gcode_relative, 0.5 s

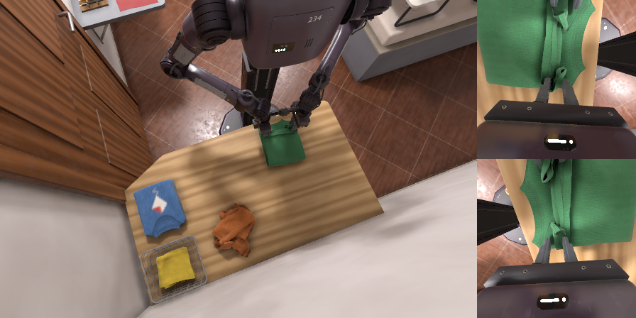R 203 -52 37, 11 14 -98, 99 1 11, 24. L 204 88 41, 11 -14 -98, -99 -1 -11, 24. Base. Camera 607 -276 1159, -25 7 -96, 21 98 1

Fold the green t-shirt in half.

T1 G91 G1 X-28.9 Y-1.1 Z17.6 A0.2 B5.5 C0.0 S23.5
T2 G91 G1 X-25.6 Y-0.4 Z17.7 A-0.1 B5.5 C-0.1 S24.0
